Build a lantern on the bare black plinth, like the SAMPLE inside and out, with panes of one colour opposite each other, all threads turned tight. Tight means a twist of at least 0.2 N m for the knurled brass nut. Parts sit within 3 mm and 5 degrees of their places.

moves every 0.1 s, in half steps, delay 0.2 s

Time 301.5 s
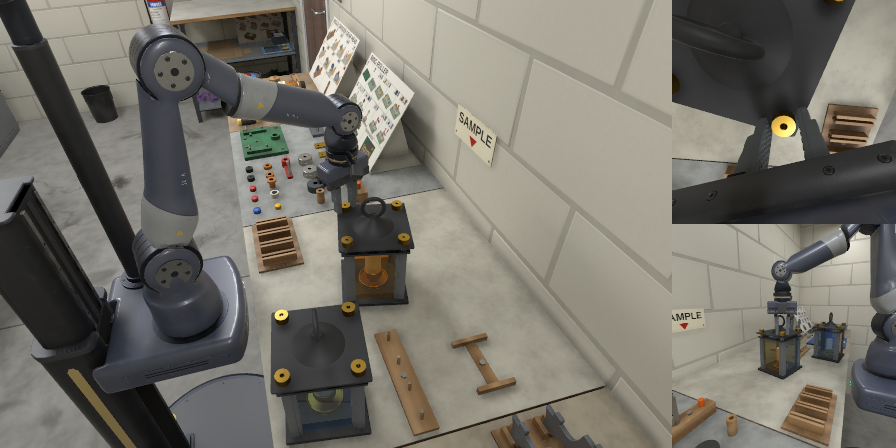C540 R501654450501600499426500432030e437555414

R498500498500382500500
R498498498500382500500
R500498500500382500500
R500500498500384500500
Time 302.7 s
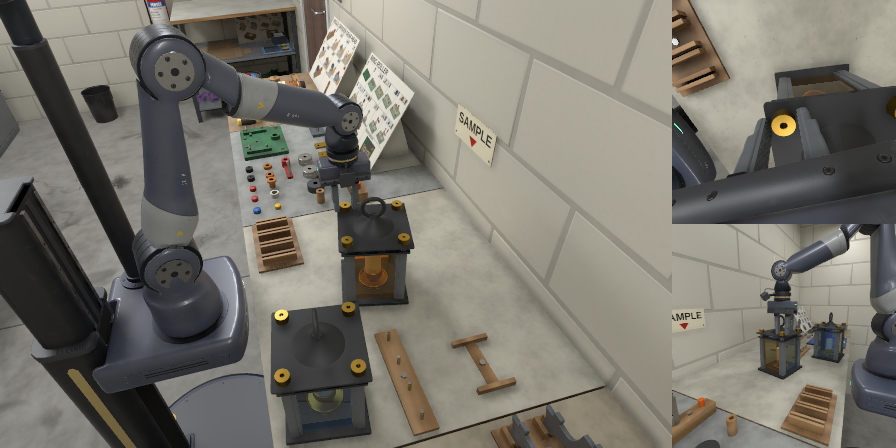C540 R501654450500600500596500529030e437555414

R500498500500384500500
R500498500500380500500
R498500498500382500500
R498500498500390500500
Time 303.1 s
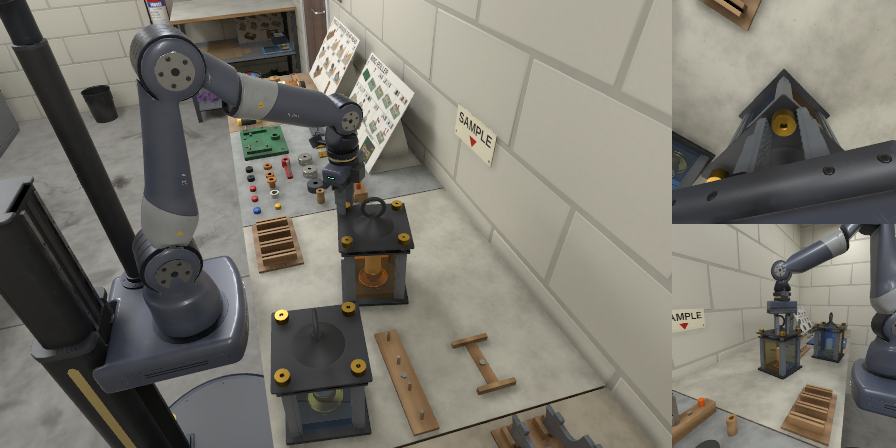C540 R501654450500600499537501593030e437555414

R500498498500430500500
R500498498
hold
R498500498500500500500
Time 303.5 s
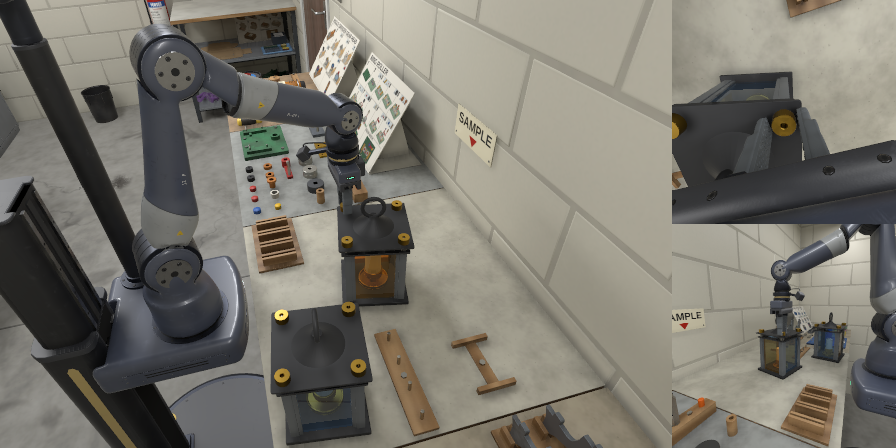C540 R501654450500600499474501597030e437555414

hold
R500498500500500500470
hold
R500500498
hold
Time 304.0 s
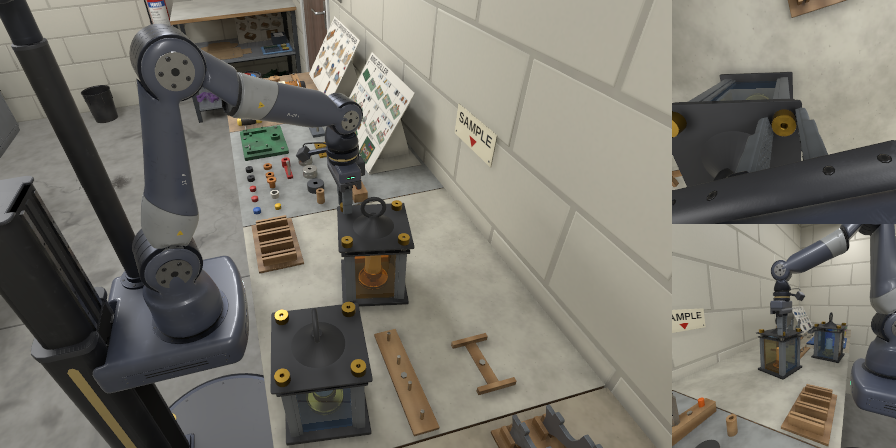C540 R501654450500600499474501597024e437555415

R498500498502508500500
R498500498502550500500
R498500498500594500500
R498500498500616500500
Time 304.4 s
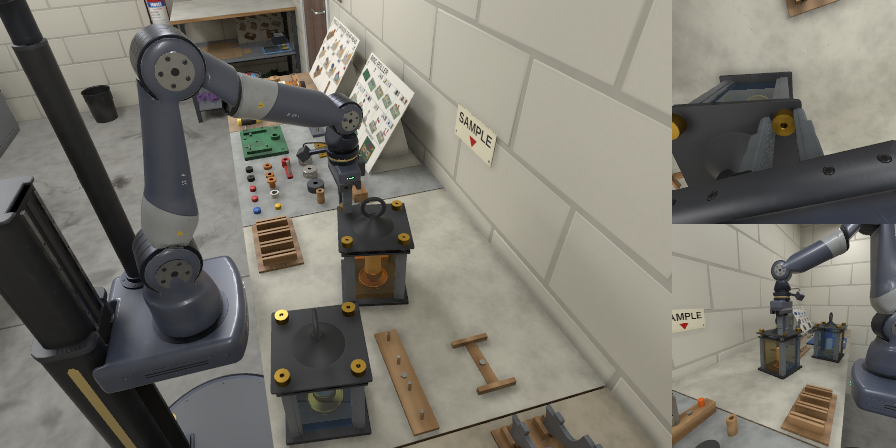C540 R501654450500600500480500598024e437555414

R498500498500620500500
R498500498500618500500
R498500498500618500500
R500500498500618500500
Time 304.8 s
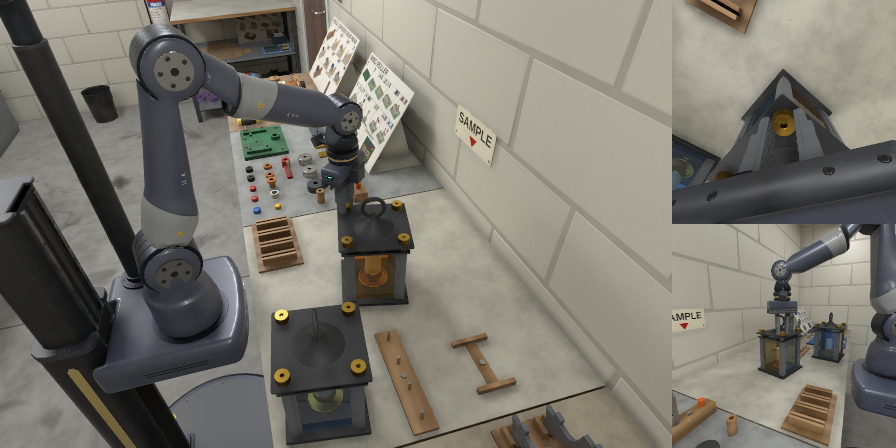C540 R501654450500600500561500579023e437555414

R500500498500620500500
R500500498500620500500
R500500498500616500500
R500500498500618500500
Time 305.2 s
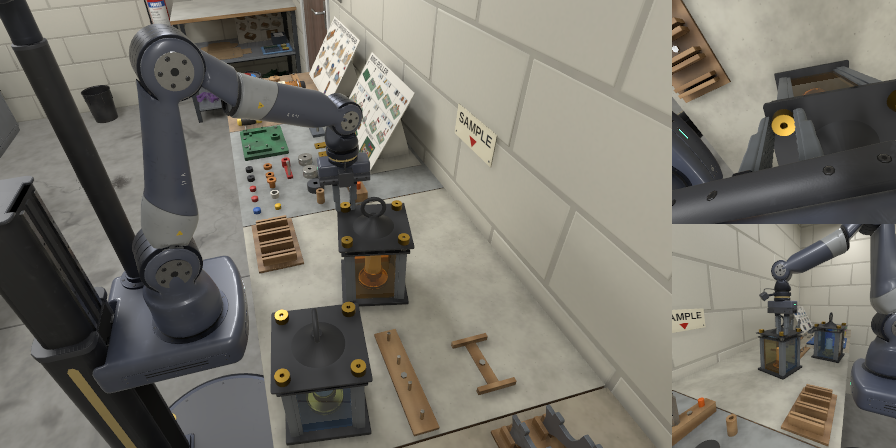C540 R501654450500600499600500501023e437555414

R500500498500620500500
R500500498500620500500
R500500498500620500500
R500500498500620500500
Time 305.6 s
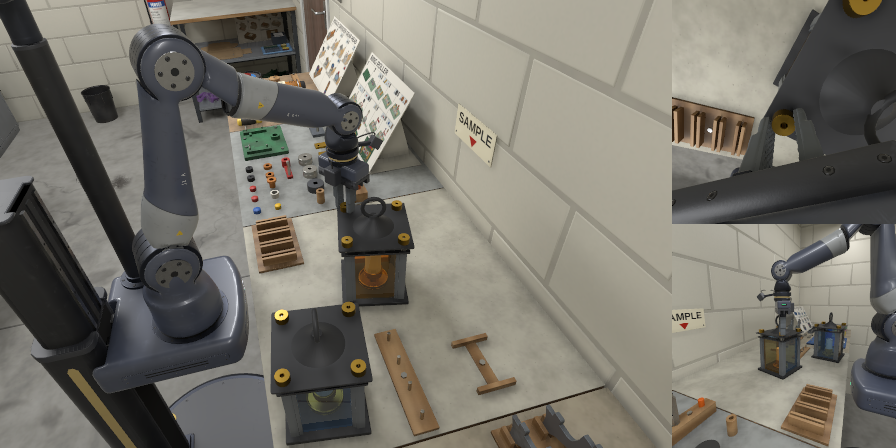C540 R501654450500600499564499423023e437555414

R500500498500620500500
R500500498500620500500
R500500498500620500500
R500500498500618500500
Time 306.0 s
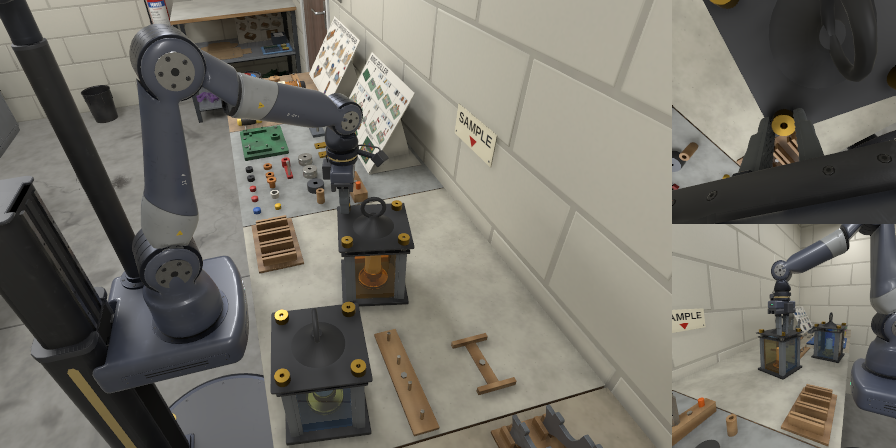C540 R501654450500600499479499402023e437555414

R500500498500618500500
R500500498500620500500
R500500498500620500500
R500500498500620500500
